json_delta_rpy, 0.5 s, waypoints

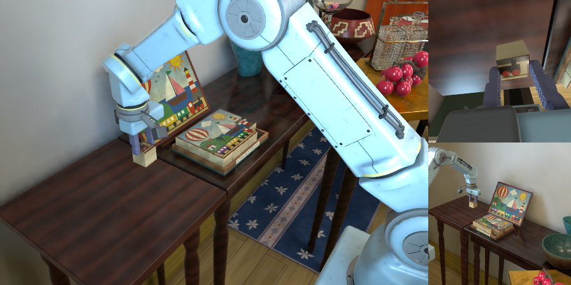R 634 55 107, 0 0 -100, 4 -100 0, 38. Base. Camera 104 513 595, 47 -68 -57, -82 -58 1

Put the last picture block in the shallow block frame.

{"arm": {"position": {"x": -79.0, "y": -182.1, "z": 1.9}, "rotation": {"roll": 0.0, "pitch": 0.1, "yaw": -2.1}, "grip": 0.01}, "base": {"forward": 0.1, "left": 0.0, "turn_left": 0.0}}
